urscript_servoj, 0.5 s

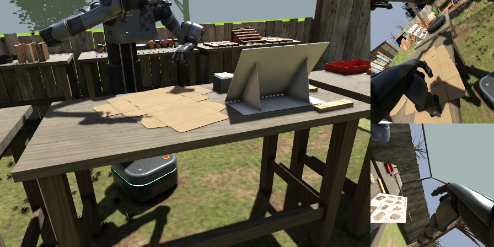R joints 14 69 -6 134 64 -21 -21, 577 -154 1268, 82 30 -49, 10 77 63, 71, tips 17 -13 122, 29 105 124, 6 44 75, -13 40 67. L joints 8 42 -20 133 73 -80 -36, 407 91 978, 1 -11 -99, -6 99 -11, 31, tips 18 -14 109, 27 -78 110, 6 -44 75, -13 -40 67. Torso joints 731. Base. Camera 1544 -858 1249, -70 59 -39, 66 75 -4
servoj([0.2414, 1.2116, -0.1010, 2.3448, 1.1172, -0.3620, -0.3662]) # right
rq_move(67) # right
set_thumb([0.017, -0.013, 0.122]) # right
set_index([0.029, 0.105, 0.124]) # right
set_middle([0.006, 0.044, 0.075]) # right
set_ring([-0.013, 0.040, 0.067]) # right
servoj([0.1348, 0.7311, -0.3506, 2.3213, 1.2795, -1.3927, -0.6215]) # left
rq_move(174) # left
set_thumb([0.018, -0.014, 0.109]) # left
set_index([0.027, -0.078, 0.110]) # left
set_middle([0.006, -0.044, 0.075]) # left
set_ring([-0.013, -0.040, 0.067]) # left
set_torso([0.731])
set_base([0.000, 0.000, 0.0000])

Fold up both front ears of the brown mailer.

servoj([-0.1164, 1.2370, 0.2578, 2.3431, 1.5970, -0.7347, -0.5832]) # right
rq_move(66) # right
set_index([0.029, 0.105, 0.123]) # right
set_ring([-0.013, 0.040, 0.068]) # right
servoj([0.1342, 0.7313, -0.3510, 2.3214, 1.2787, -1.3925, -0.6218]) # left
set_index([0.027, -0.079, 0.110]) # left
set_ring([-0.013, -0.040, 0.066]) # left
